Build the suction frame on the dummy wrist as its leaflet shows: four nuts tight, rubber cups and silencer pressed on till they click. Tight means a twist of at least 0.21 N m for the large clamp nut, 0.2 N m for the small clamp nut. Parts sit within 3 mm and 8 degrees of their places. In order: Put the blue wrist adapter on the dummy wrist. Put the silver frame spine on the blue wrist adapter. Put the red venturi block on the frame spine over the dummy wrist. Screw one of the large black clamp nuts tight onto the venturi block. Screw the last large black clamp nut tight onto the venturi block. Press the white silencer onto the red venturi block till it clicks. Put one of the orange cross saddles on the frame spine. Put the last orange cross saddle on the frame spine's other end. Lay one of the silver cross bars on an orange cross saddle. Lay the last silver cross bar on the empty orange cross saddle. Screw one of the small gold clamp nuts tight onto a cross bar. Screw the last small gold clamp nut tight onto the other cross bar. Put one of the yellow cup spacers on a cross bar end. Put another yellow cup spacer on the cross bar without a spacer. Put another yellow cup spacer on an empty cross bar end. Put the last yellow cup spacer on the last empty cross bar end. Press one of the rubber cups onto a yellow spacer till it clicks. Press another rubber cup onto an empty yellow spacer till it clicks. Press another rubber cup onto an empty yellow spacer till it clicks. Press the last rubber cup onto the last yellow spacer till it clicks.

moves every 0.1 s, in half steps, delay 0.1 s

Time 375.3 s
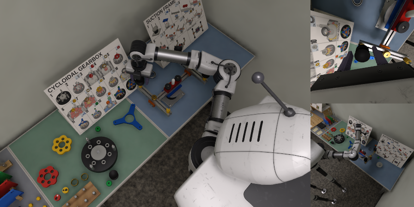C563 R487761417500600500596500474058e574711394

R499418492
R496414480502500500496
R486450449
R478498416
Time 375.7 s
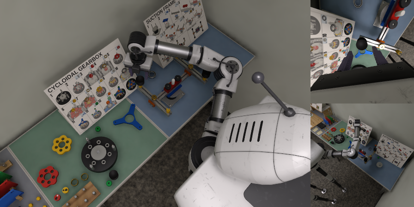C563 R486746412499600501596501474058e572703393

R472530401
R474538400
R474540400
R474540400
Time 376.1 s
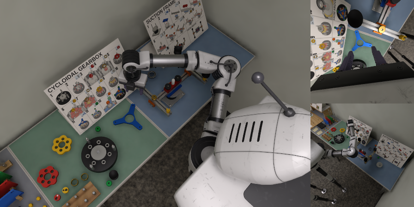C563 R480753392500600501596501474054e569703394

R472540401498500500500
R474540400
R474540400
R474540400
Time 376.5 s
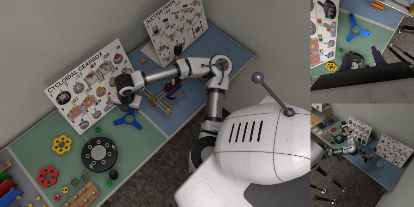C563 R474762371500600501596500474054e561703395

R472540403
R474540402
R474540400
R474540400
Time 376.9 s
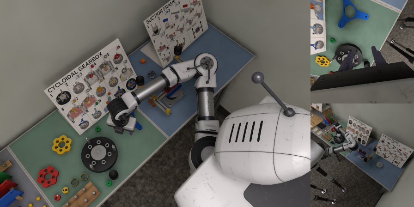C563 R468770351500600501596500474054e545703396

R472540403
R472540403
R472540401
R474540402
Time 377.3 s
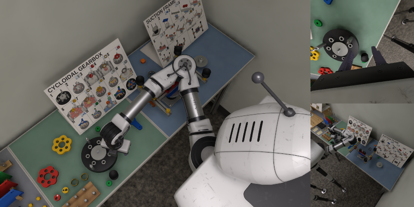C563 R462778330500600501596500474054e524705393

R478542414
R481546430
R489550457
R494548483
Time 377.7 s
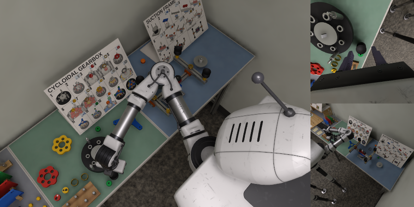C563 R458788315500600501596500474054e507708388

R498530496
hold
hold
hold
hold
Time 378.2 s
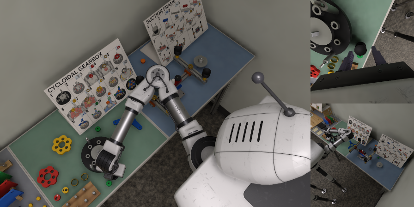C563 R458792315500600500596501474054e506710387

R494506501500500498500
R488514499
R490526499
R496536500
R500540500
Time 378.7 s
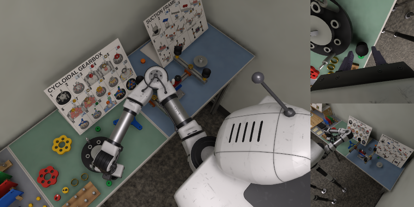C563 R456796315501600500596499474054e504713387

R500536498498500500500
R500522500
R500508500
hold
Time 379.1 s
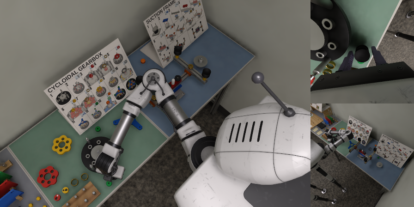C563 R456802315501600500596499474054e503716387

R500500500500500500460
R500500500500500500460
R500500500500500500460
hold
R500500500500500500460
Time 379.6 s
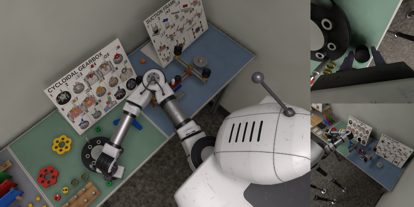C563 R456802315500600500596499474038e503716387

R500500500500500500490
R500502500500500500490
R500502500500500500490
R500502500500500500490
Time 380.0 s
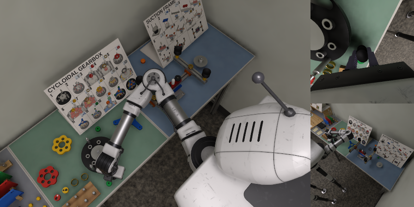C563 R456802315500600500596500474028e503716387

R500502500500500500490
hold
R500502500500500500490
R500502500500500500490
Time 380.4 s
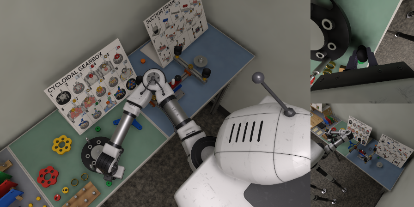C563 R456802315500600500596500474025e503716387

R500502500500500500490
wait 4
R500476500
R500446500e512478503
R502418504
R509408511
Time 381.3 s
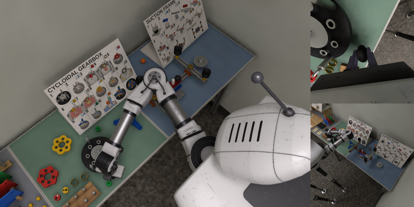C563 R456794315500600499596500474025e506712388

R528416533
R549434553
R565452569
R569462574
